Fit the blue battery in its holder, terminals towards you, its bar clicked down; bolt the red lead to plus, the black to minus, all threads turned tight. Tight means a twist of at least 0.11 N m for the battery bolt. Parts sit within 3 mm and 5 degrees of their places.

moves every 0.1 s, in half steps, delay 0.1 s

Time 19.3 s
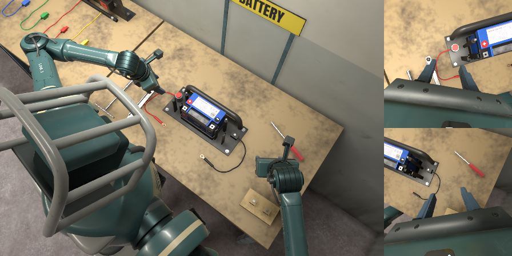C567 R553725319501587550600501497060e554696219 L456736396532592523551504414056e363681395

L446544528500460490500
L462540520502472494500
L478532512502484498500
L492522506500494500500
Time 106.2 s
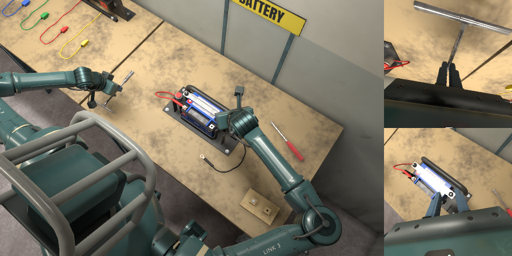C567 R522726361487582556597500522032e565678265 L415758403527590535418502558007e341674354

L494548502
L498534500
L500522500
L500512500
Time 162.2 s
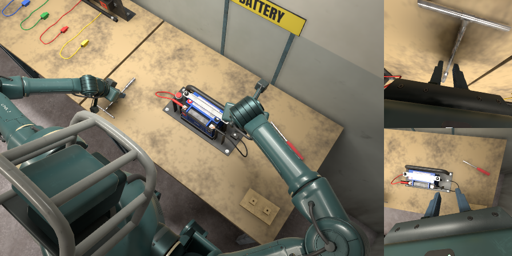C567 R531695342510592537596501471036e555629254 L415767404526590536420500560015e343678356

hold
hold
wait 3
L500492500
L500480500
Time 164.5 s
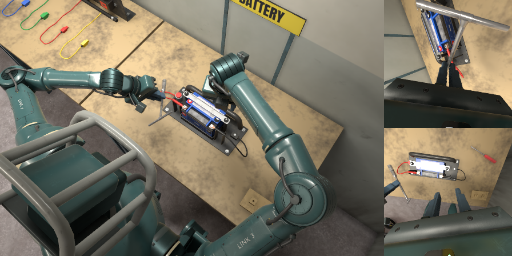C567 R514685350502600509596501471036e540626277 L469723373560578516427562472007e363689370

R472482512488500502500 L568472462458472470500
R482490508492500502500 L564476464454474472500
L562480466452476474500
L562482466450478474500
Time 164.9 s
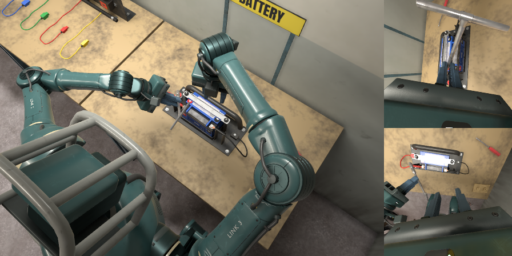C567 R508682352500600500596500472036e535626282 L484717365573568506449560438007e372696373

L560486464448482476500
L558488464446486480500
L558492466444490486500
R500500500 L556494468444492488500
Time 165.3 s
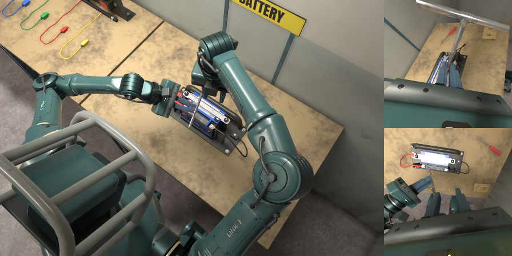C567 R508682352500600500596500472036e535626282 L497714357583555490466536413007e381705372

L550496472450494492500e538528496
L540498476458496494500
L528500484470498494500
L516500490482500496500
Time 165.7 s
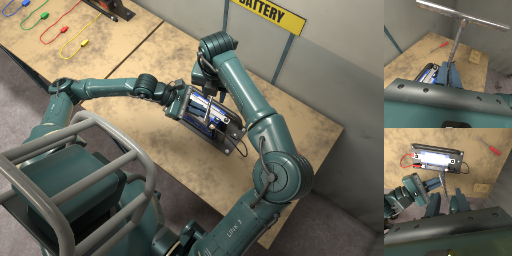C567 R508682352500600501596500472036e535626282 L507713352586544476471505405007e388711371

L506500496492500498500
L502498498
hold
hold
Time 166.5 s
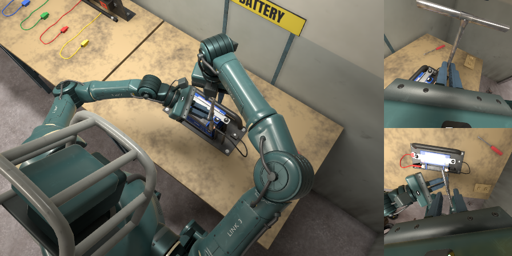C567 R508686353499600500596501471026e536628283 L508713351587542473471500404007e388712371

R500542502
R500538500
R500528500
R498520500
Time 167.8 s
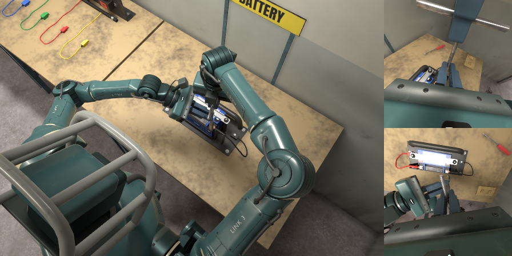C567 R508695353498600500596502472007e538632284 L508713351587542473471500404007e388711371

hold
hold
L500500500500500500523
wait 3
R500498500
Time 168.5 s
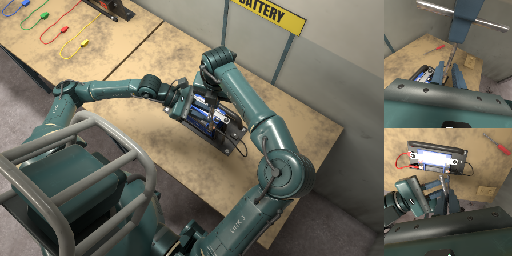C567 R508696353497600500596503472007e538632284 L508713351587542473471500404029e388711371

hold
hold
L498500500
L488494504
L472486508
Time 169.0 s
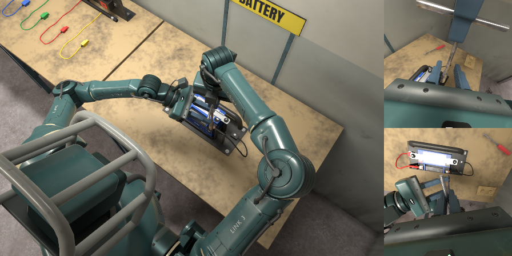C567 R508695353497600500596503472007e538632284 L507713351587542473471500404030e387711371

L454478512
L444472516
L446474516
L460482512
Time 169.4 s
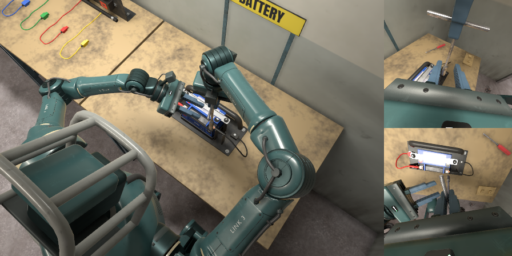C567 R508695353497600501596503472007e538632284 L496708354587542474471500404030e376706370

L476488508
hold
hold
hold
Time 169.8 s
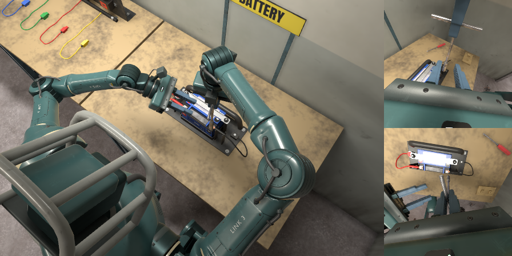C567 R508695353497600500596503472007e538632284 L493706355587542473471500404030e373704370

hold
R500506496506508500500
R502514490514518500500
R504520486518524500500
R504522486518524502500
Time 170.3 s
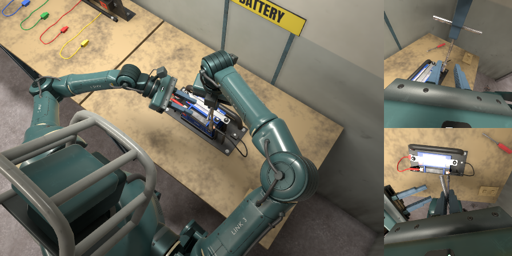C567 R508697352498600507593505464007e541630280 L493706355587542473471500404030e373704370

R500518492514518502500
R500514496
R500510500502502500500
R500510500
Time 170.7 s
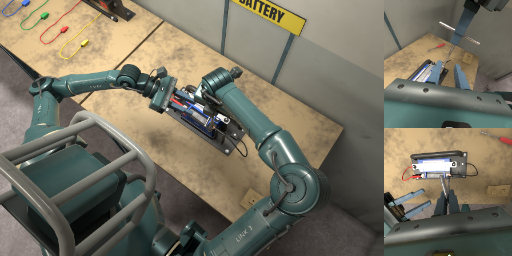C567 R509701350498599516589509455007e543629277 L493706355587542473471500404030e373704370

R500508500
R500508500
R500508500
R500506500
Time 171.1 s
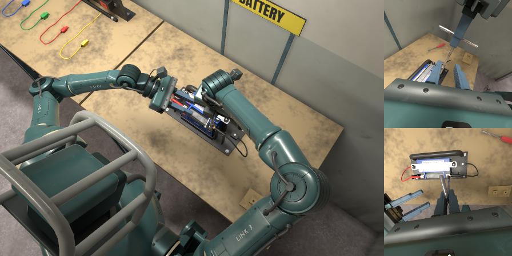C567 R509703350498599516589509455007e543630277 L493706355587542473471500404030e373704370

hold
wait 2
R500504502
R500504504
R500502508
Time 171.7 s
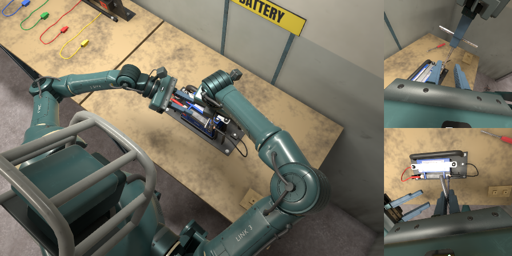C567 R509703351498599516589509455007e543630278 L493706355587542473471500404030e373704370

R498502510
R498504510
R500504510500498500500
R500504510502496500500
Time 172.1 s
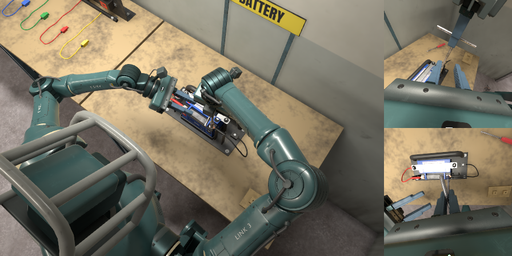C567 R509703352499599515589508455007e542631279 L493706355587542473471500404030e373704370

R500504508502496500500
R500498508
R498498508502506502500
R494498510500512502500
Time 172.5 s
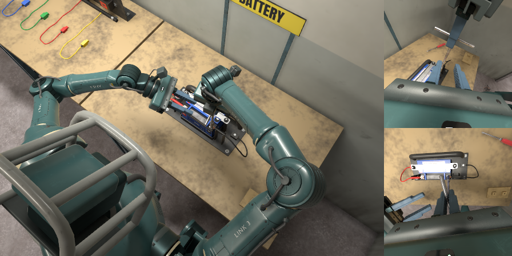C567 R509704353499599514590507456007e542631280 L493706355587542473471500404030e373704370

R496498514496508500500
R496498520490498500500
R500498522488494500500
R498500518488496500500
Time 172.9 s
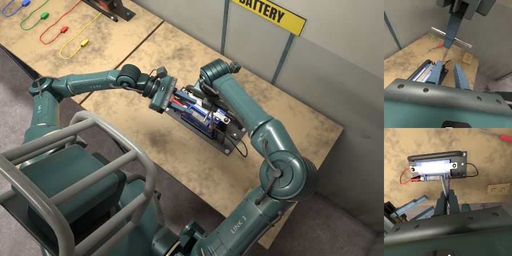C567 R508703356500600506588503453007e538633286 L493706355587542474471500404030e373704370

R498500514490498502500
R498500508492500500500
R498500504496500502500
R498500500498500502500
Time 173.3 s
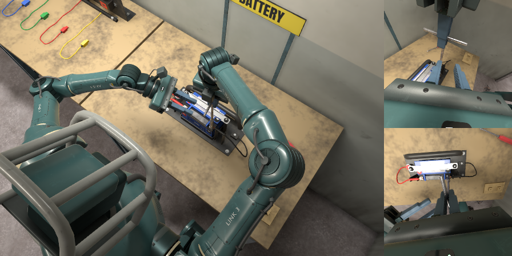C567 R508704359500600499589499454007e535635290 L493706355587542473471500404030e373704370

hold
hold
R500498498500520502500e494492498
R502498498500540502500
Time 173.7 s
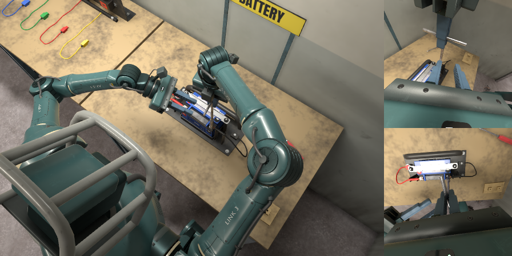C567 R508704359500600499586500449007e534635290 L493706355587542473471500404030e373704370

R500498498500546502500
R500498498498546500500
R500500498498548500500
R500500498500548502500
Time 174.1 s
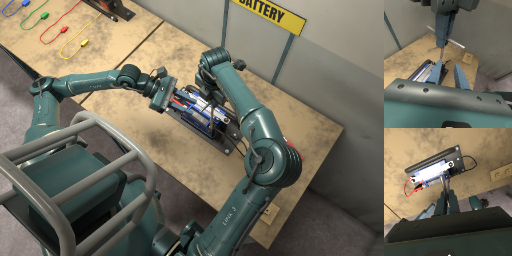C567 R509704359500600499563500422007e533633290 L493706355587542473471500404030e373704370

R500500498500546502500
R500500498500548502500
R500500498500548502500
R498500498500548502500
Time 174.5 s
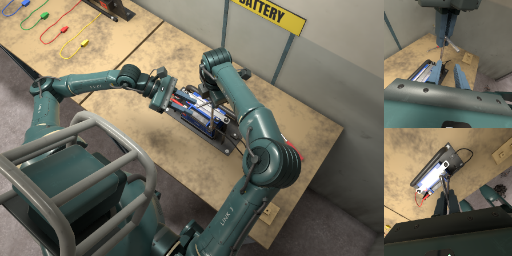C567 R509704358499600500533500405007e532631289 L493706355587542473471500404030e373704370

R498500498500548502500
R498500498500546500500
R498500498500538502500
R500500498500530502500
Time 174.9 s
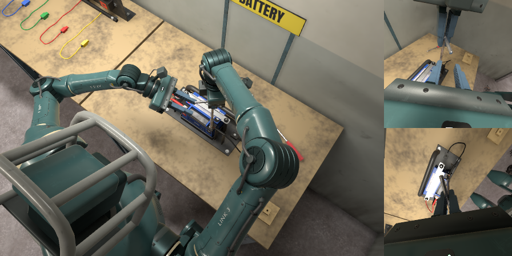C567 R509704358499600500501500400007e530629288 L493706355587542473471500404030e373704370

R500500500500526502500
R498500500500524500500
R498500500500518500500
R500500500500514502500
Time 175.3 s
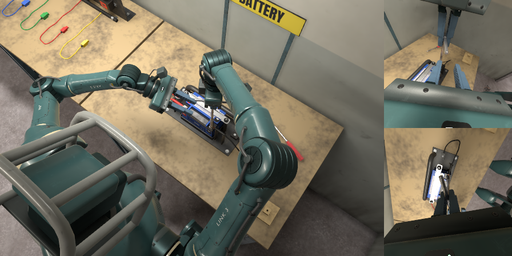C567 R509704358499600500486500401007e529628288 L493706355587542473471500404030e373704370

R500500500500512502500
R500500500500510500500
R500500500500510500500
R500500500500510500500
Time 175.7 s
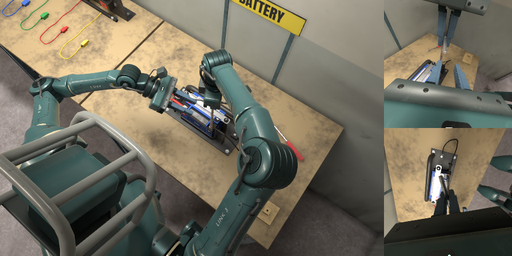C567 R509704358499600500480500402007e529627288 L493706355587542473471500404030e373704370

R500500500500512500500
R500500500500512500500
R498500500500510500500
R498500500500510500500
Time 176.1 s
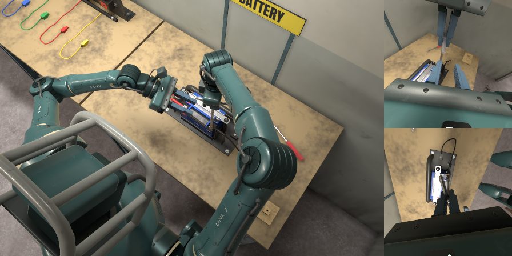C567 R509704357499600500475500403007e528627288 L493706355587542473471500404030e373704370

R500500500500512500500
R500500500500512500500
R500500500500510500500
R498500500500510500500e506504502
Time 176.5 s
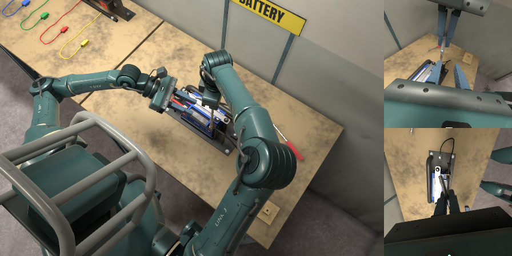C567 R509704357499600501469500405007e528626288 L493706355587542473471500404030e373704370

R498500500500512500500e508506502
R500500500500512500500
R500500500500512500500
R498500500500512500500
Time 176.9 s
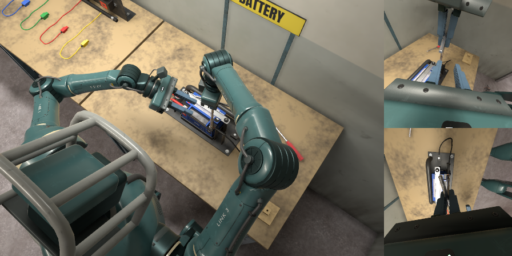C567 R509704357499600501464500407007e529627288 L493706355587542473471500404030e373704370

R498500500500512500500
R498500500500512500500
R498500500500512500500
R498500500500512500500
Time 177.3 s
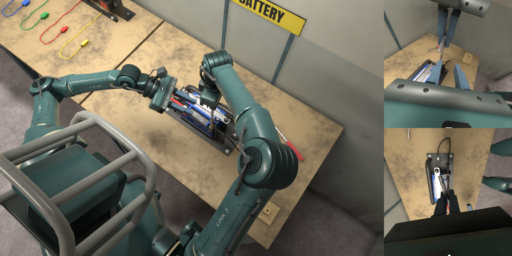C567 R509704357499600501458500409007e529627288 L494706355587542473471500404030e373704370

R500500500500512500500
R500500500500510500500
R498500500500508500500
hold
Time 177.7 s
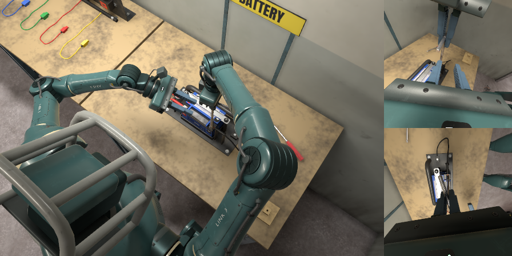C567 R509704357499600501455500411007e529626288 L494706355587542473471500404030e373704370

hold
R500500502500496500500
R500500502500482500500
R500496502500476500500
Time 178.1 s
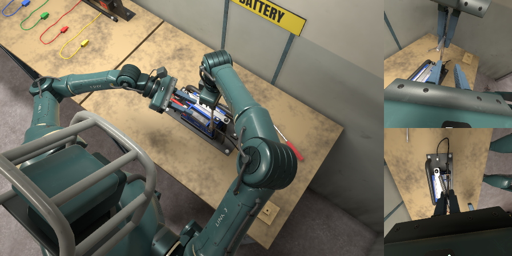C567 R509704357499600501459500409007e529627288 L493706355587542473471500404030e373704370

R500492500
R500490500
R500488500
R500490500
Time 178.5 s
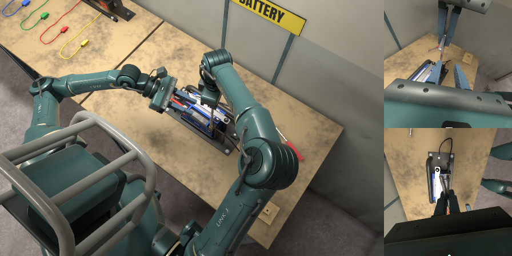C567 R509702357499600501465500406007e529627287 L493706355587542473471500404030e373704370

hold
hold
hold
R500492500500488500500
R500486498500474500500
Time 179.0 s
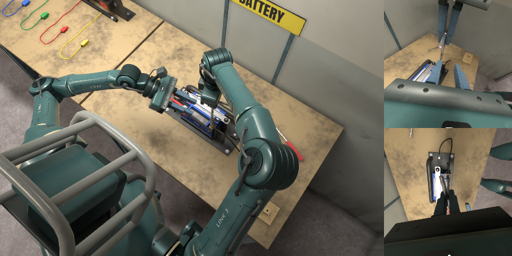C567 R509701357499600501466500406007e529627287 L493706355587542473471500404030e373704370

R500486496500448500500
R498490492500424502500
R498490492500412502500
R498490492502408502500
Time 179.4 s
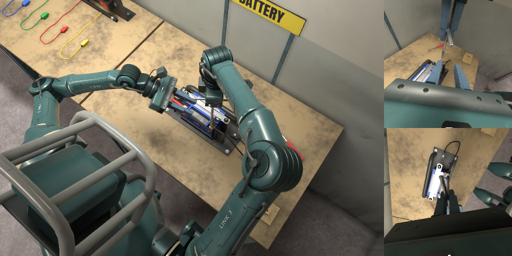C567 R509699356498600500509501400007e533629286 L493706355587542473471500404030e373704370

R498490492502408500500
R498492490500408500500 L502502500
R498490492500410502500 L512506496
R498490492500412502500e514510496 L526512492
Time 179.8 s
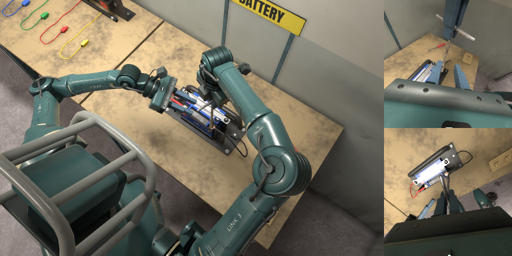C567 R508697354498600500570502429007e538632285 L494707355587542474471500404030e374705370

R500492494502426500500 L544520486
R500494494500444500500 L554526484500500500496
R500498498500468500500 L550526484
R500498500 L540520488
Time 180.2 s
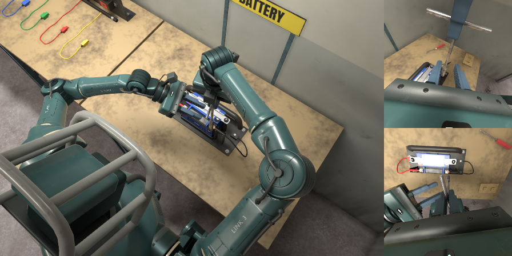C567 R508695353498600500596502470007e540634285 L504711352587542473470500404026e385710371

L526512492
L514506494500500500474
L506502498
hold
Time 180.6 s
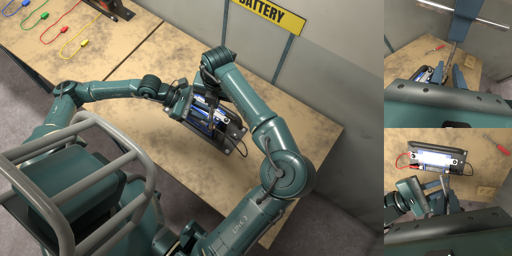C567 R508695353498600501596502472007e540634284 L508714351587542473470500404013e389712371

hold
hold
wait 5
R500500502500500500519
hold
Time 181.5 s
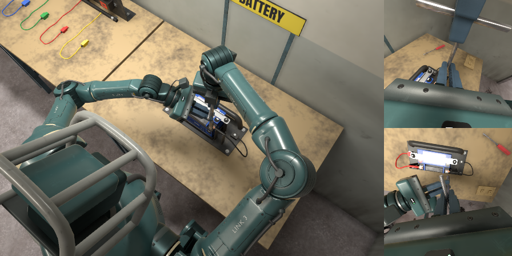C567 R508695353498600500596502472007e540634285 L509714351587542473470500404007e389712371

hold
R500500498 L498500500
hold
hold
